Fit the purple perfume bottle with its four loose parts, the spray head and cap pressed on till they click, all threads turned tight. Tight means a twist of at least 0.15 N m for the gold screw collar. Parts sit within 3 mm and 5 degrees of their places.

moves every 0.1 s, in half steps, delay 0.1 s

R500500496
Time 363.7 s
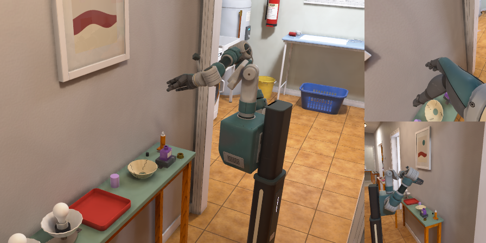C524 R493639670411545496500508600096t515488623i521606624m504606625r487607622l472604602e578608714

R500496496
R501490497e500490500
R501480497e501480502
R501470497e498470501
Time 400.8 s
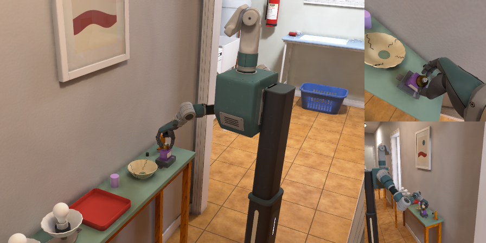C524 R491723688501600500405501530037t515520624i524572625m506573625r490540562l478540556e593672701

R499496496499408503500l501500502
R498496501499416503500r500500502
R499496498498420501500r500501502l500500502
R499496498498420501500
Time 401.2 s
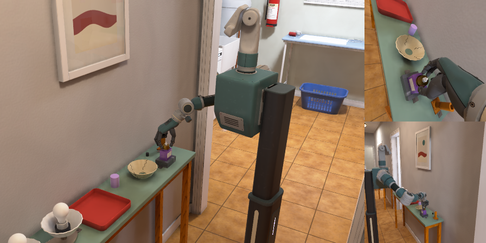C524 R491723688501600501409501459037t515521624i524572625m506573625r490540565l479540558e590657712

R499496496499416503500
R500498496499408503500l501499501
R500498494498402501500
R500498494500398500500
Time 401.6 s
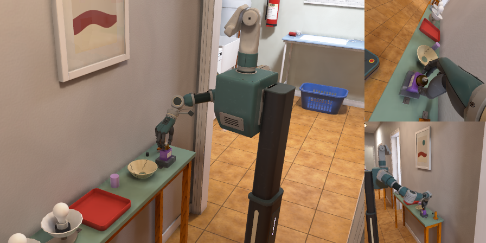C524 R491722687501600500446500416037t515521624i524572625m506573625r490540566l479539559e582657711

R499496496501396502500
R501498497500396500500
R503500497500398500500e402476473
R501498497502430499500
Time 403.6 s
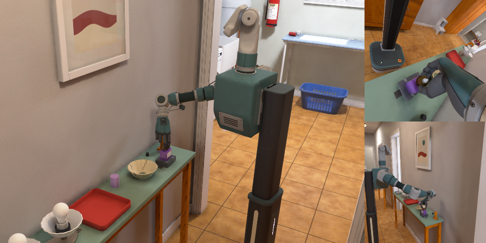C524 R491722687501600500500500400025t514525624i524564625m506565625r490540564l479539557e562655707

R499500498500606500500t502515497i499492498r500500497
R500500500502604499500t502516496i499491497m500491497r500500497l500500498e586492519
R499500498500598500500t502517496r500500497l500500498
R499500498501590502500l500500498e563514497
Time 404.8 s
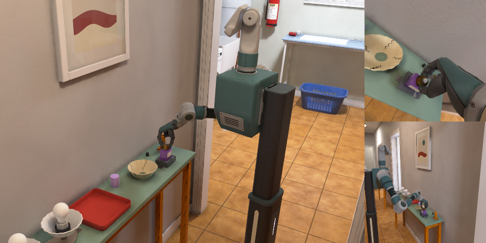C524 R491722688499600500416500554024t515525624i524564626m507565625r490542557l478541551e594681693

R501502497501606497500
R500502496501604497500e416538425
R500500496501600497500
R500500496501566497500
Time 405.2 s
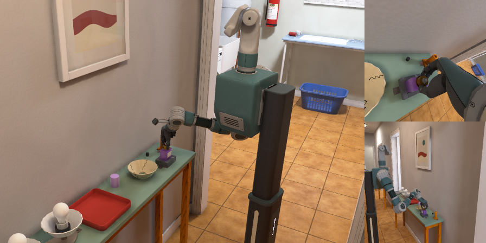C524 R491722688499600500477500597024t515525624i524564626m507565625r490542556l478542551e580692676

R500500496501526497500
Rt501512497i499494498m499494498r500501500
hold
hold
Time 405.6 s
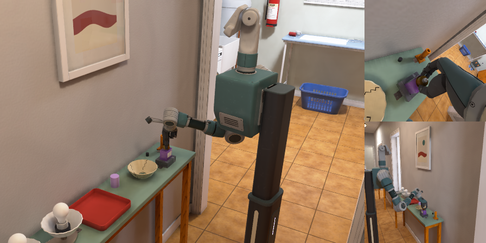C524 R491723688500600500498500600025t515525624i524564625m506565625r490543556l478542551e573694670

Rt501511498
R500500496500498500500t500505499i500497499m500497499
R501500497500492500500t500499500i500501500m500501500
R501500497500482500500
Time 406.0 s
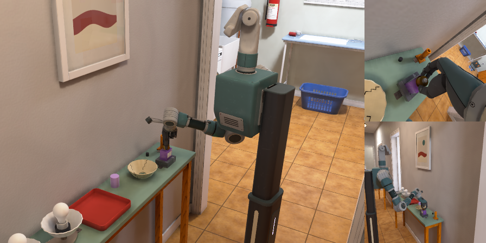C524 R491723688500600500496500600026t515524624i524564625m506565625r490543556l478542551e573694670

R499498498500450500500t500499500i500502500m500502500
R499498498500416500500t500498500i500502500m500503500e570476566
R502498499501398502500t500497500i500504500m500504500
R501500497501394502500t500496500i500507500m500506500r500498503l500498504
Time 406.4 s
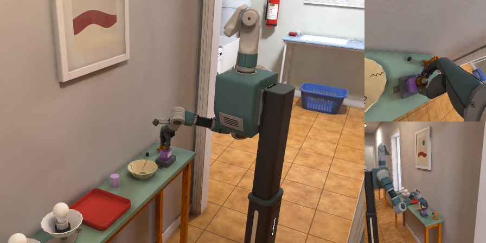C524 R491723688501600500454500589031t515521625i524566625m506568625r490543556l478542551e581691677

R500500494499394503500t500498500r500497504l500499503
R498498494499394503500t500501500r500500505l501498506e549432580
R499496496499396503500r500499503l500500503
R499496496499396503500t500502500r500500502l500500503
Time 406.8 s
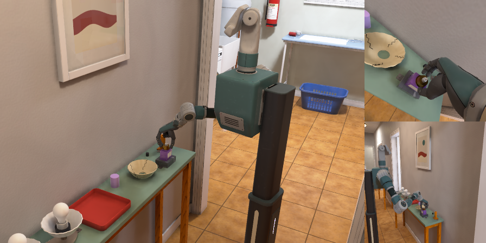C524 R491723688501600501405501531038t515519624i524573625m506573625r490541561l478540556e595680694

R499496496499402503500r500500502l500500502
R499496498499410503500m501500500r500500502e477440545
R499498498498412501500r500500502
R499496498498410501500r500500502l501500501
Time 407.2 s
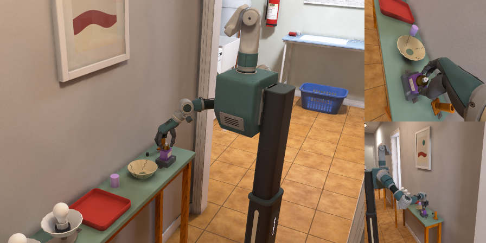C524 R491723688501600501407501462037t515521624i524573625m506573625r490541563l478540558e594666706

R499496496498406501500r500500502
R499498496499402503500
R500498496499398503500l500499501
R500498496500396500500
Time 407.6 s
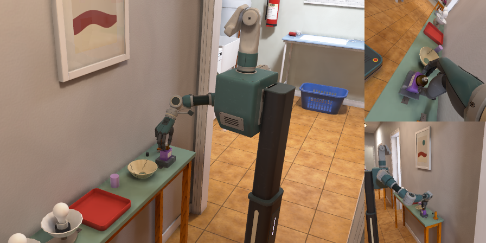C524 R491723687500600499462500407037t515521624i524573625m507573625r490541565l479540559e576663707

R501498497500394500500
R501498497500394500500e398472479
R501498497502412499500
R502498499502452499500
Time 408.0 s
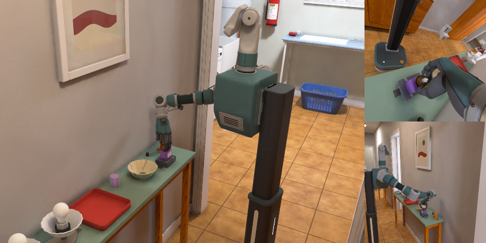C524 R491723687500600499528499404037t515521624i524573625m507573625r490541566l479539560e561660704

R502500499502484499500
R502498499
hold
Rt500505500i500496500m500495500
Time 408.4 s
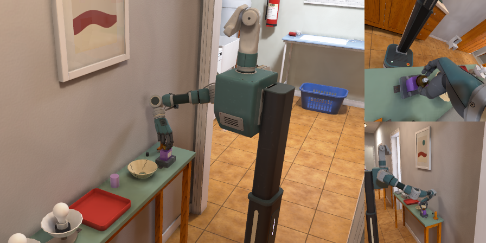C524 R491722687501600499541499409037t515521624i524573625m507573625r490541566l479539560e555658702

Ri500495500
R500500496500502500500t500505500i500495500m500495500
Rt500505500i500495500m500495500
Rt500499500i500495500m500495500
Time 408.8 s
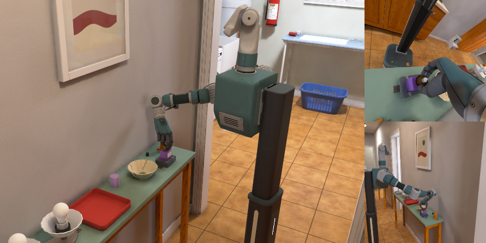C524 R491723687501600499540499408028t515525625i524568625m507568625r490541566l479539560e555658702

R501498497500502500500i500497500m499500500
Rt500508498i499498499m499497498l500500499
R501500497500506500500t501516496i499496498m500495497r500500497l501500497
R501500497500524500500t502521495i499493498m500492497
R501500497502560499500t502519495i499492498r500500497l501501497e550508519
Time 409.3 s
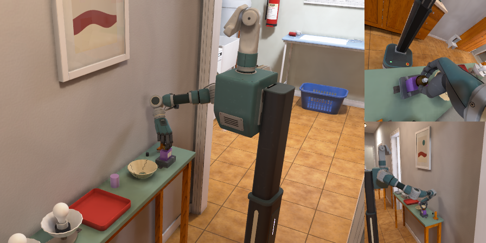C524 R491723687501600499538499407026t515525624i524566625m506566625r490541565l479539558e556658702

R501500497502590499500r500500497l501500497
R501500497500602500500t502517495l500500498
R501500497500606500500r500500497l500500498
R499500498500606500500e596504515
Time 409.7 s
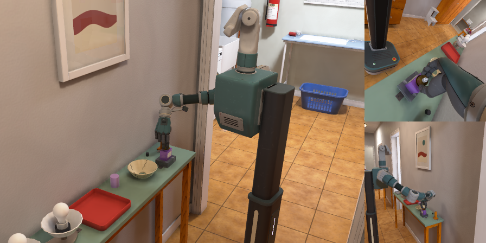C524 R491723687501600500482500402024t514527624i524566625m506566625r490540561l479539555e571661707

R499500496501604502500m500491497r500501497l500501498
R499500496501600502500e575508499
R500498496501596502500e564538476
R499500496500592500500r499501498l500501499e552562457
